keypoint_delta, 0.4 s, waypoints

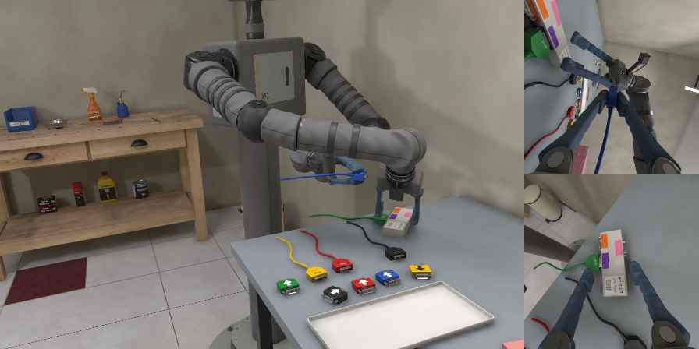R 324 443 1054, 14 83 54, 91 11 -41, 74. L 226 344 1088, 47 0 -88, 0 -100 1, 14. Camera 492, -2 29 96, 100 6 0

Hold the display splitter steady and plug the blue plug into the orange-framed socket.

R500524500501501499501500499 L500500500500514500500486500
